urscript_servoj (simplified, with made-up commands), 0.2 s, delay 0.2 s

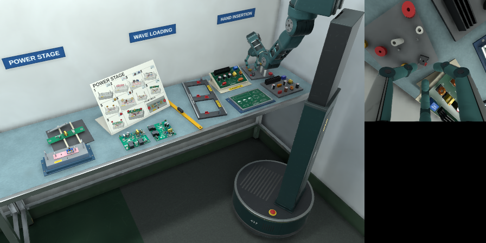R joints 39 27 76 -32 -80 -126, 426 -351 84, 0 1 -100, 7 100 1, 41, tips 0 -28 152, 25 14 153, -25 14 153. Torso joints 741. Base. Camera -353 1484 1145, 47 -62 -62, -80 -60 -1
servoj([0.6744, 0.4797, 1.3254, -0.5633, -1.4010, -2.1910])
rq_move(185)
set_thumb([0.000, -0.028, 0.152])
set_index([0.025, 0.014, 0.153])
set_middle([-0.025, 0.014, 0.153])
set_torso([0.741])
set_base([0.000, 0.000, 0.0000])

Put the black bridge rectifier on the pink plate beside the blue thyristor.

servoj([0.6845, 0.4728, 1.2509, -0.5732, -1.3161, -2.1605])
rq_move(186)
set_base([0.000, 0.000, 0.0005])
